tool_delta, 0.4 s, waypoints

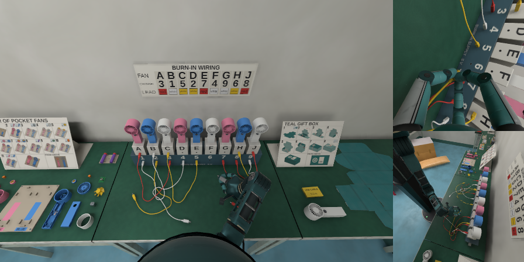R 124 740 391, -45 56 70, 6 -76 65, 0, tips 0 -13 150, 0 0 144, -11 6 151. Base. Head 0 46. Camera 816, 0 72 70, 100 0 0

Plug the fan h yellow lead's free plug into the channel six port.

R512517537485481550501t499522486i499497500m522479478 B500500500
